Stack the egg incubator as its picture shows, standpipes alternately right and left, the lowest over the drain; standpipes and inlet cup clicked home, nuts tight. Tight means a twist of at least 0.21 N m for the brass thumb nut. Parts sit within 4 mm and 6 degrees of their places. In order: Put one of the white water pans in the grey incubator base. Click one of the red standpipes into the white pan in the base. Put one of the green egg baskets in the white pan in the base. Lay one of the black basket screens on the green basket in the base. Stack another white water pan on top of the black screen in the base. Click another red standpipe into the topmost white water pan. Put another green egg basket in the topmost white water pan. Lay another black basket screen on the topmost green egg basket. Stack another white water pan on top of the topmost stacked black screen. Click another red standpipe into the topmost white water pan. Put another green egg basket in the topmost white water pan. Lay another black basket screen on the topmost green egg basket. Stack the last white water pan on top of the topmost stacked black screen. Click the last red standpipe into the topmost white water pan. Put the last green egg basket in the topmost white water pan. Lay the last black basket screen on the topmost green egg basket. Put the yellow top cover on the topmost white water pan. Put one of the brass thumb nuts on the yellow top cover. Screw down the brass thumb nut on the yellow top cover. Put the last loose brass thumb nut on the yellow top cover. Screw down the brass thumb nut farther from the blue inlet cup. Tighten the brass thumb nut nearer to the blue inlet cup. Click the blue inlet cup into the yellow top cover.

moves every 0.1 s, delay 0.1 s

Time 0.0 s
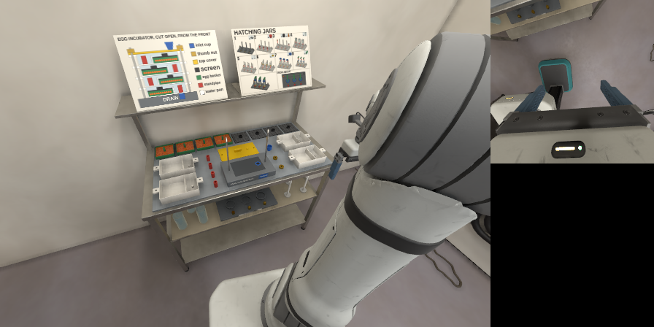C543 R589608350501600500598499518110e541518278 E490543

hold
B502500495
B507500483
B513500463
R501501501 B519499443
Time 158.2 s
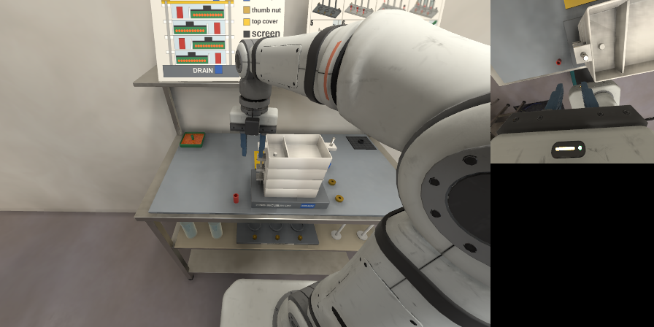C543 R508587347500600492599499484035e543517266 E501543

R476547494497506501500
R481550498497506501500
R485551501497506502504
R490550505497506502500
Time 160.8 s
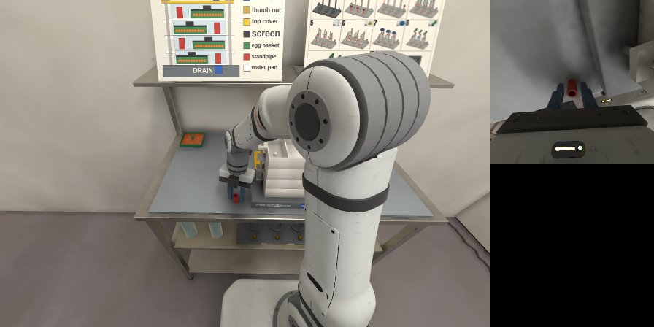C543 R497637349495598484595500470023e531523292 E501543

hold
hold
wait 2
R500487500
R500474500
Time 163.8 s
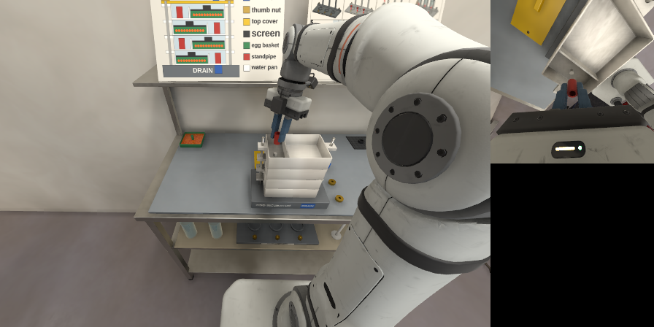C543 R530580361488599488568500427018e543518276 E501543

R500517500
R500508499
hold
R500501500
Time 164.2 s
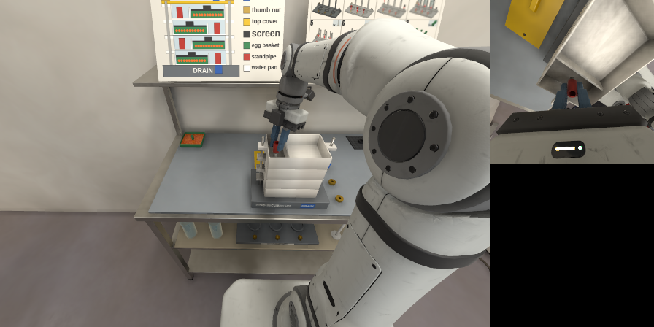C543 R530588361488599488568499426018e543518276 E501543

hold
R500500500
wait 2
R500504500501500501500
R500508500
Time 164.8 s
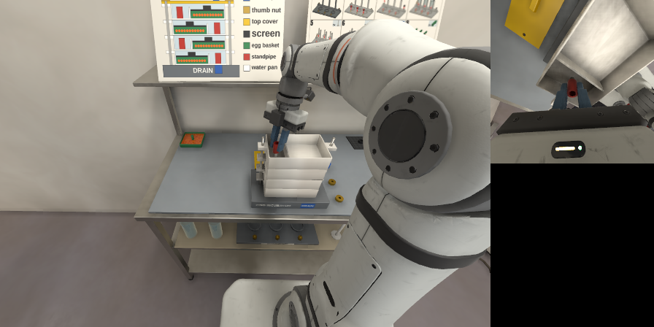C543 R530588361488599489568500426018e543518276 E501543

R500510500
R500509500
R500508500
R500506500
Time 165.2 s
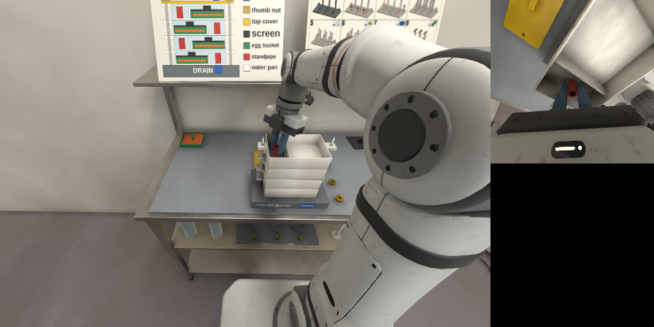C543 R530591361487599489568501426018e543518277 E501543

R501506500
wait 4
R501504500
R501501500
R500499500
R500497500
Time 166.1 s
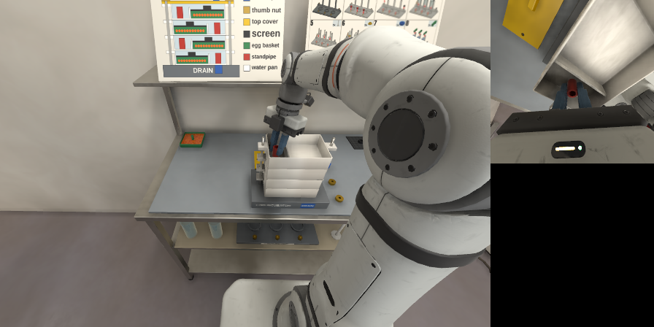C543 R530591361487599489568501426018e543518277 E501543

hold
R500497500
hold
hold
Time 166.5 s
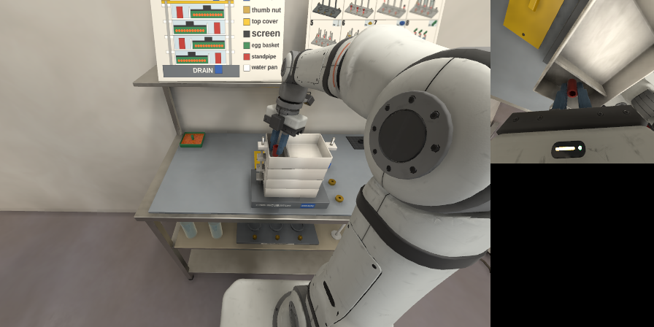C543 R530591361487599489568501426018e543518276 E501543

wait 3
R501501500
R501503500
hold
R500501500
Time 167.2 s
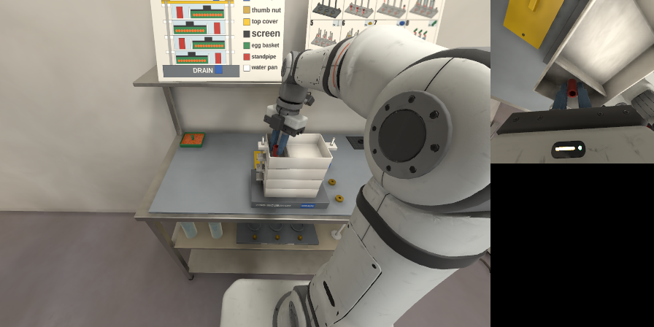C543 R530591361487599489568501426018e543518277 E501543

hold
hold
R500500500500500500515
R500500500500500500507
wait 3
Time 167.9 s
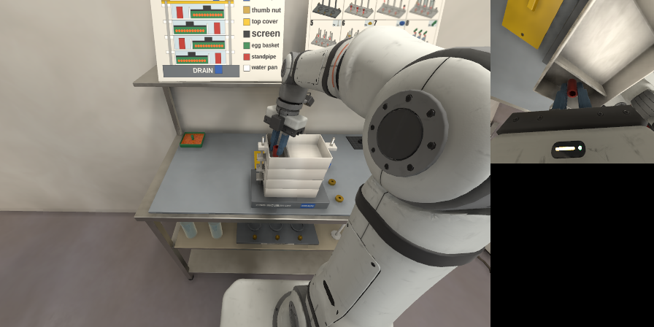C543 R530592361487599489568500426018e543518277 E501543

hold
hold
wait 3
R500486500
R499472501501500500500
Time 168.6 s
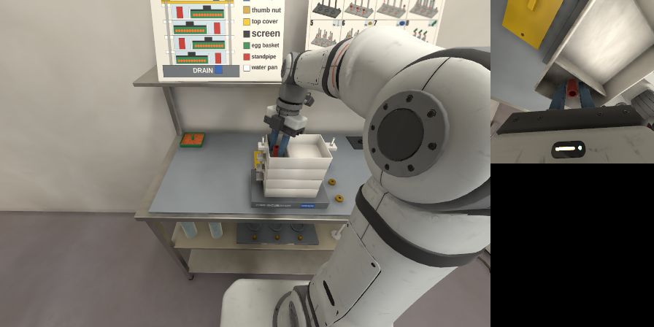C543 R530591361487599489568500426025e543518277 E501543

R497467505502499498500
R493473510503497496504
R483481522506495493500
R474487531509494491500
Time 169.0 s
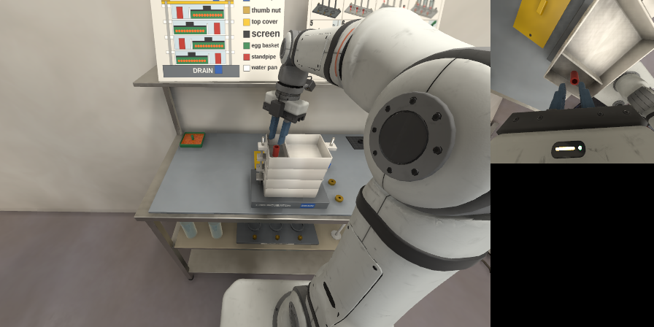C543 R528579364491599492570500428025e542518278 E501543

R466496537510493490500
R462505537511492490500
R461513536513491490500
R460517533514491490500
